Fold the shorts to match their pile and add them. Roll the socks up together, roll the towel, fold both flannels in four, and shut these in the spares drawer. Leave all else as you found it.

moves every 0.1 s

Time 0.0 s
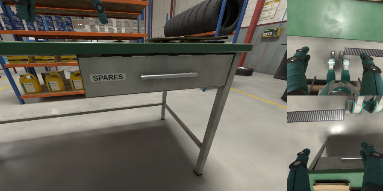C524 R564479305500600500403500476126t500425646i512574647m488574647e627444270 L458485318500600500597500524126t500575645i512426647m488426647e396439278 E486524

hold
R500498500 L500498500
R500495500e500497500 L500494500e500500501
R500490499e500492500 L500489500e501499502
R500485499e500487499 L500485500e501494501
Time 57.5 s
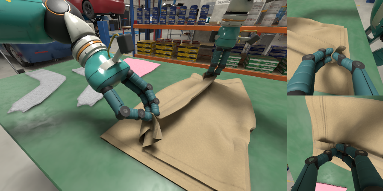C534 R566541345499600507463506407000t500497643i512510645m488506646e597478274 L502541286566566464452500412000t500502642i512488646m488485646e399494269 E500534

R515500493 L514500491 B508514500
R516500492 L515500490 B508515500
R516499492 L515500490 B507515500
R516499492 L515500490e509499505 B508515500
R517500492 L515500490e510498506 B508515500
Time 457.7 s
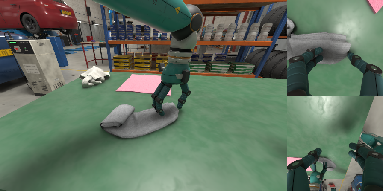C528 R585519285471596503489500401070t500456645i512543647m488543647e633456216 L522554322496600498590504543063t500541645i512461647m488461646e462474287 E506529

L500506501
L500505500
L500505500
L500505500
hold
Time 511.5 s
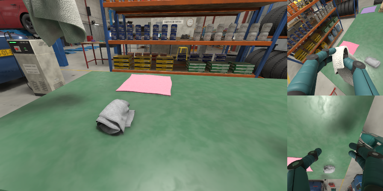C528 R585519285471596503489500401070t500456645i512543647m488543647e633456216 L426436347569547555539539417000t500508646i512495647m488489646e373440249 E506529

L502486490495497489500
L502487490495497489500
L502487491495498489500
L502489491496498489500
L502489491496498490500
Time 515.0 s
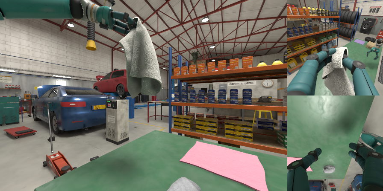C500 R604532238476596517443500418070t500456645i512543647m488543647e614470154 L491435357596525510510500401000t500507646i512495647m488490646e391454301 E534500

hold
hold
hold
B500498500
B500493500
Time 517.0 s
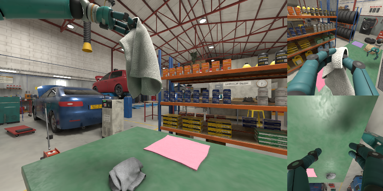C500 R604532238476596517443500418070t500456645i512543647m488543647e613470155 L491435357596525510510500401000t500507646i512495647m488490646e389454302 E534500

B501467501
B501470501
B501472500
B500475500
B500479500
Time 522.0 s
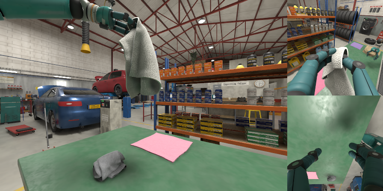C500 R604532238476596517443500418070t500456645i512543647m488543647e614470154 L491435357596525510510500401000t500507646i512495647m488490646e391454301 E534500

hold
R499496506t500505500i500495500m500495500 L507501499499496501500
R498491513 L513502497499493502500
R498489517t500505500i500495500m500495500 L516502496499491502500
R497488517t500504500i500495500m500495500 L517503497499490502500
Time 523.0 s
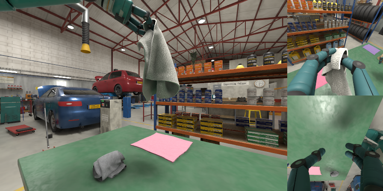C500 R602521254476595517443500418052t500465645i512535646m488534646e617472169 L507438354587533538540499409000t500507646i512495647m488490646e395451302 E534500

R495487519m500502500 L519503495499488503500
R494487519 L518503496498487503500
R494488518 L518502496498487503500
R494488518 L518502495499487503500
R493489517 L516502494499486503500e522485505
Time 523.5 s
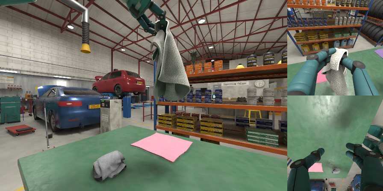C500 R599514264476595517443500418055t500463645i512536646m488536646e617472180 L517440352573539556561500421000t500507645i512495647m488489647e405445306 E534500

R491490516502501501500 L514502494499487502500e522485503
R491489515504503502500 L513501494499488501500
R491491513507505505500 L513504494499489501500
R490490513510507506500 L513502493501491500500
R490491512510508507500 L512502493501492500500
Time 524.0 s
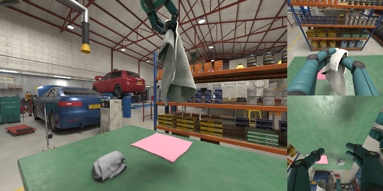C500 R593509272471591530436505423055t500463645i512536646m488536646e617472183 L524441349559540570576500435000t500507645i512495647m488489647e416439307 E534500

R490490513510508507500e501499490 L512502493500491500500
R490491513511508507500 L512502493500491500500
R490491512511507507500 L512503494501491500500
R490491512511507507500 L511502494501491500500
R490491512511508507500 L511502494501491500500
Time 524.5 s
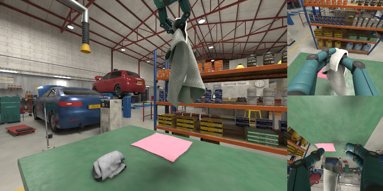C500 R588503280466578552425511435055t500463645i512536646m488536646e617472178 L530442345547540579586501449000t500506645i512495647m488489647e429435308 E534500

R490492512510508507500 L511502494501491499500
R489493512510507507500 L510503494500491499500
R489493512511507507500 L510502494500491500500
R490493511511507507500 L510502494501492500500
R490494510510507507500 L509501495501492500500e522493494
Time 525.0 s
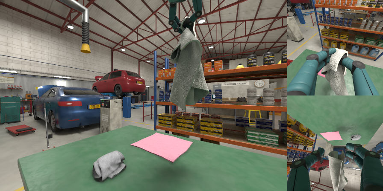C500 R582499287465561571415512448055t500463645i512536646m488536646e618475174 L535443342533538586593500464000t500506645i512495647m488489647e442432307 E534500

R489494510510507507500 L508502496501492500500e521494494
R489495510510507506500 L508502496501492500500e521495494
R489496510509507506500 L508502496500492500500
R490495509509507506500e500499499 L506501496500492500500
R490494509509507506500 L506500496501493499500
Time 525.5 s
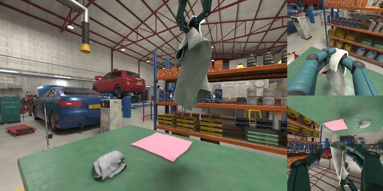C500 R576495293470543585408509462055t500463645i512536646m488536646e618476173 L539444340520538590598501478000t500506645i512495647m488489647e454429303 E534500

R490496508509506506500 L506501496501493500500
R489498508508506506500 L505502497500493500500
R490498507508506506500 L504501497500493500500
R491497507508506506500 L504501498501493500500
R491497507508506505500 L504501498501494500500
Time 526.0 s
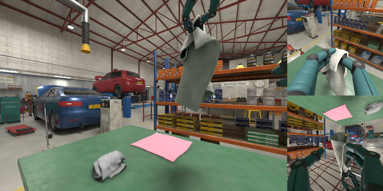C500 R570493297475526593404504473055t500463645i512536646m488536646e618485176 L541445339508537593600501491000t500506645i512495647m488489647e463428300 E534500

R492498507508506504500 L503500498501494499500
R491498506507505504500 L502500499500494500500
R493498505506504504500 L502501499500495500500
R496499502504503503500
hold
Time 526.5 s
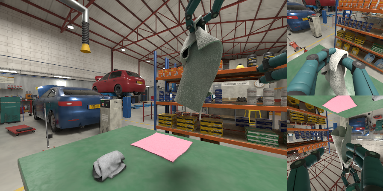C500 R567492300481515597402500481055t500463645i512536646m488536646e616501181 L542445338501536593600500499000t500506645i512494647m488489647e468429298 E534500

R500500500
hold
hold
E496500
E476500
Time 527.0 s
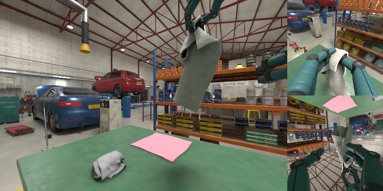C500 R566492300480515597402500480055t500463645i512536646m488536646e616501183 L541445339500536593600500500000t500506645i512494647m488489647e467429297 E534500

E447500
E421500
E411500
E425500
E453500
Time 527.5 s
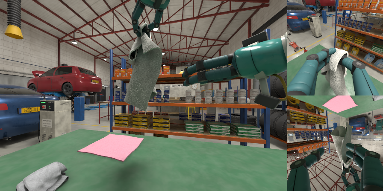C500 R532492320445515582417500444055t500463645i512536646m488536646e623501231 L494445346464536586592500538000t500506645i512494647m488489647e442429280 E511500

hold
hold
hold
hold
hold
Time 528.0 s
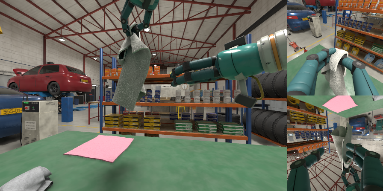C500 R528492322441515579420500440055t500463645i512536646m488536646e623501236 L488445346460536584591500543000t500506645i512494647m488489647e439429277 E509500

hold
hold
hold
hold
hold
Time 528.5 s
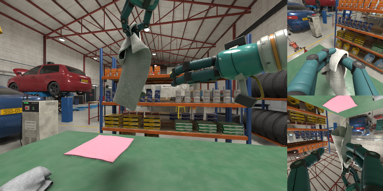C500 R528492322441515579420500440055t500463645i512536646m488536646e623501236 L488445346460536584591500543000t500506645i512494647m488489647e439429277 E509500

hold
hold
hold
hold
hold
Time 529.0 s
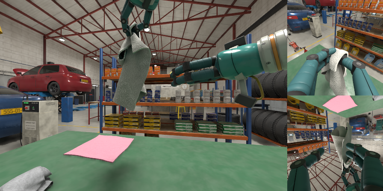C500 R528492322441515579420500440055t500463645i512536646m488536646e623501236 L488445346460536584591500543000t500506645i512494647m488489647e439429277 E509500

hold
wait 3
R496503503501497501500t500504500i500496500m500496500
R493506505502494503500t500505500i500495500m500495500
R492508506503492504500
R492509507503491504500t500505499i500496500m500496500
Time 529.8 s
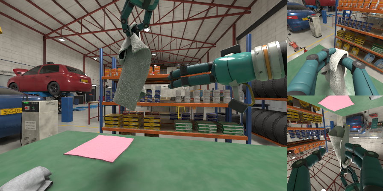C500 R525495324434511575425499434048t500467646i512532646m488532646e622503237 L488445346460536584591500543000t500506645i512494647m488489647e439429277 E509500

R490510508503491504500t500501500i500499500m500499500
R489511508503490504500m500499500
R489511508503490505500
R489511509503490505500
R489512509503489505500
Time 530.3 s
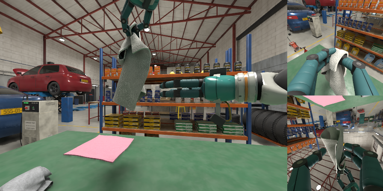C500 R519500328421500561439497421045t500468645i512531646m488531646e620500242 L488445346460536584591500543000t500506645i512494647m488489647e439429277 E509500

R489511509504489505500
R488511508503490504500
R488512508503490504500
R489511509503490505500
R489511508503490505500
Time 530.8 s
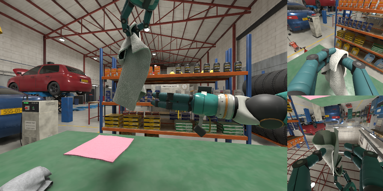C500 R512506333411489544456498410045t500468645i512531646m488530646e612497252 L488445346460536584590500543000t500506645i512494647m488489647e439429277 E509500

R489509508503490504500
R490509508503491504500
R491508507503492503500
R492508505502494503500
R495504503501497502500
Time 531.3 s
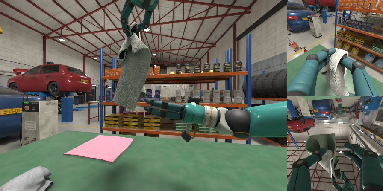C500 R507511336406481528472500404045t500468645i512531646m488530646e601500261 L488445346460536584590500543000t500506645i512494647m488489647e439429277 E509500

hold
hold
R501500500500500500500
hold
R500500500
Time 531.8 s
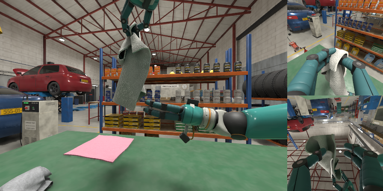C500 R507511336406480527472500404045t500468645i512531646m488530646e600501261 L488445346460536584591500542000t500506645i512494647m488489647e439429277 E509500

hold
hold
R495498501
R489497503
R486497504
R485497504
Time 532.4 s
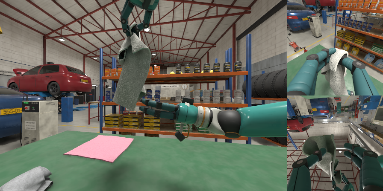C500 R503510337406480527472500404045t500468645i512531646m488530646e598501263 L488445346460536584591500543000t500506645i512494647m488489647e439429277 E509500

R484496504
R483496504
R484496505
R485496504
R486497503
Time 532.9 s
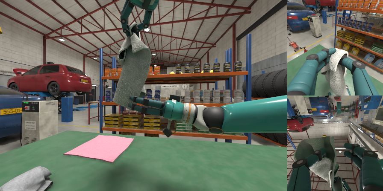C500 R494508340406480527472500404045t500468645i512531646m488530646e592501266 L488445346460536584591500543000t500506645i512494647m488489647e439429277 E509500

R488498503e491496505
hold
R498499501
R500501500
hold
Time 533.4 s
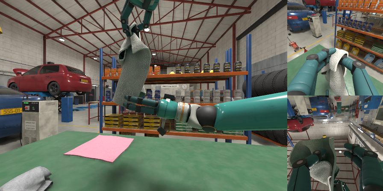C500 R491507341406480527472500404045t500468645i512531646m488530646e589500268 L488445346460536584591500543000t500506645i512494647m488489647e439429277 E509500

hold
Rt500505500i500495500m500495500
hold
Rt500505500m500495500
Rt500505500i500495500m500495500
Rt500505500i500495500m500495500
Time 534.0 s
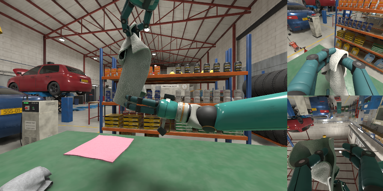C500 R491507341406480527472500404034t500474645i512526646m488525646e589500268 L488445346460536584591500542000t500506645i512494647m488489647e439429277 E509500

Rt500505500m500495500
Rt500505500i500495500m500495500
Rt500505500i500496500m500495500
Rt500505500i500495500m500495500
Rt500505500i500495500m500495500
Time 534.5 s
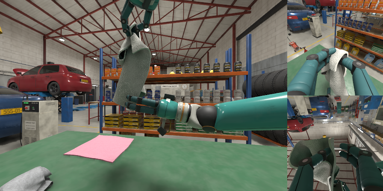C500 R491507341406480527472500404020t500482645i512519646m488518646e589500268 L488445346460536584591500543000t500506645i512494647m488489647e439429277 E509500

Rt500505500i500496500m500495500
Rt500505500i500495500m500495500
Rt500505500i500495500m500495500
Rt500505500m500495500
Rt500505500i500495500m500495500
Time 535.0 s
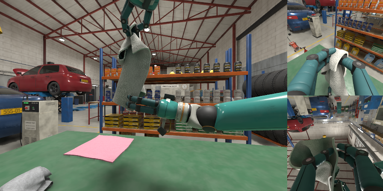C500 R491507341406480527472500404006t500489645i512512646m488511647e589500268 L488445346460536584591500543000t500506645i512494647m488489647e439429277 E509500

Rt500505500i500495500m500495500
Rt500505500i500495500m500495500
Rt500505500i500495500m500495500
Rt500506500i500494500m500494500
Rt500502499i500493499m500493499
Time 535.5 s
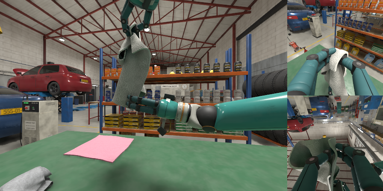C500 R491507341406480527472500404000t500492647i512509648m488508649e589500268 L488445346460536584591500543000t500506645i512494647m488489647e439429277 E509500

Ri500492499m500492499
Rt500507497i500495498m500494497
Rt500517493i500489495m500488494
Rt500526487i500484491m500483490
Rt500528484i500480489m500479489
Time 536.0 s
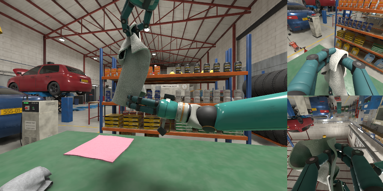C500 R491507341406480527472500404000t500493647i512507648m488506648e589500268 L488445346460536584591500543000t500506645i512494647m488489647e439429277 E509500

Rm500479489
hold
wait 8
Re500505499
Re500514496
R500499500e500519495
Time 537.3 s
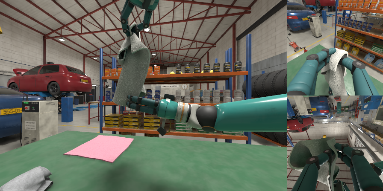C500 R491508341406480527472500404000t500493647i512506647m488506648e589503267 L488445346460536584591500543000t500506645i512494647m488489647e439429277 E509500

Re499521494
Re497521494
Re496520494
Re495520494
Re494520495
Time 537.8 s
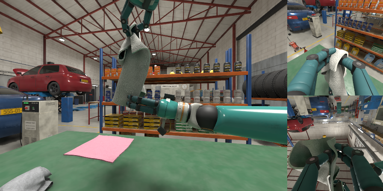C500 R491508341406480527472500404000t500493647i512506647m488506648e588514264 L488445346460536584591500542000t500506645i512494647m488489647e439429277 E509500

R500499500e493519495
Re491519494
R500499500e489519494
Re488519494
Re487519494
